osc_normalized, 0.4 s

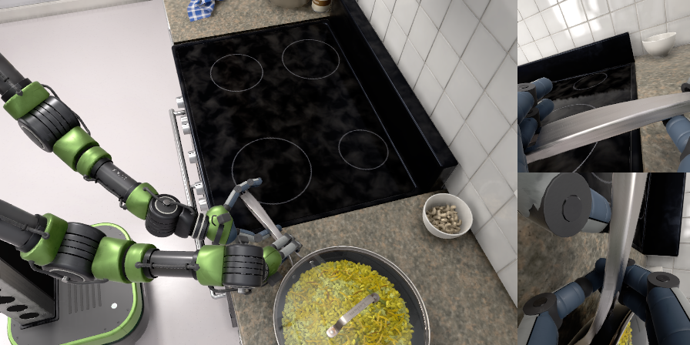R 735 -358 967, 75 44 -50, 45 21 87, 0, tips 0 -5 143, 12 1 142, -12 1 142. L 694 -261 1007, 98 21 -3, 18 -91 -38, 102, tips 0 60 146, 12 -59 148, -12 -58 148. Camera 549 -731 1901, 15 53 -84, 97 -26 1

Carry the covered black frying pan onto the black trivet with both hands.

[0.000, -0.001, 0.000, 0.000, 0.000, 0.000, 0.26, 0.000, -0.119, 0.018, 0.000, 0.113, 0.015, 0.000, 0.121, 0.015, 0.000, -0.001, 0.000, 0.000, 0.000, 0.000, -1.00, 0.000, 0.074, -0.015, 0.000, -0.053, -0.005, 0.000, -0.078, -0.015]
